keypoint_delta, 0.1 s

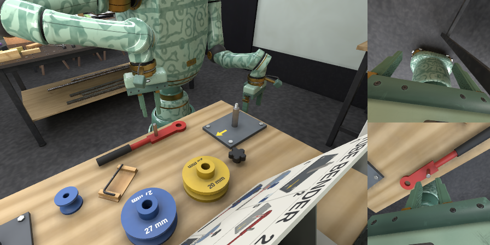R -116 328 533, 1 100 0, -96 1 -27, 30. L 271 498 791, 0 100 0, -68 0 -73, 110. Base. Camera 1252, -3 58 82, 100 6 0

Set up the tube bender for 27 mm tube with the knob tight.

R502521500 L500500500 B500500500
